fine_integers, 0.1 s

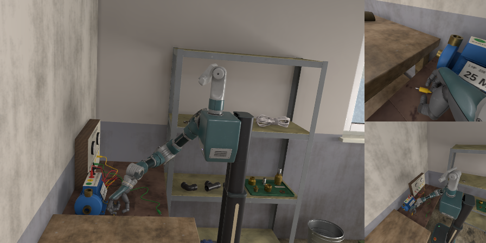R 491 126 28, -17 44 -88, 95 30 -3, 12, tips 17 28 106, 17 66 107, 7 43 74, -10 40 66, -22 39 60. Base. Camera 414 1512 851, -13 -96 -24, -99 11 8
49115,12563,2792,-16013,-21736,-3670,1234,1679,2751,10643,1736,6637,10729,665,4332,7405,-1013,4007,6613,-2174,3920,5986,0,0,0

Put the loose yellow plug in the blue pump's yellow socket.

49271,12565,2401,-16108,-21651,-3701,1275,1673,2745,10643,1690,6636,10719,665,4336,7419,-1028,4024,6553,-2148,3894,5946,-1,2,-4
